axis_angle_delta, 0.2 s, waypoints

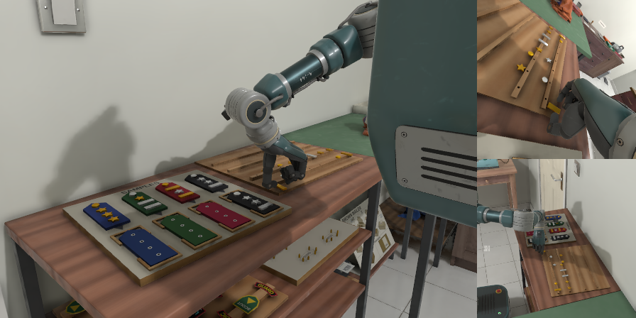R 456 -191 864, 0 0 -100, -17 -98 0, 14, tips 17 26 106, 17 67 108, 6 44 74, -10 40 66, -22 39 59. Base. Camera -37 399 1175, 70 -65 -30, -68 -73 -1

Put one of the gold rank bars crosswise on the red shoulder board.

position: 0.0 0.0 -0.5; gripper: 0.9; thumb: 0.0 0.3 0.0; index: 0.1 -0.5 0.0; middle: 0.0 0.0 0.0; ring: 0.0 0.0 0.0; little: 0.1 0.1 -0.1
base: 0.0 0.0 0.0
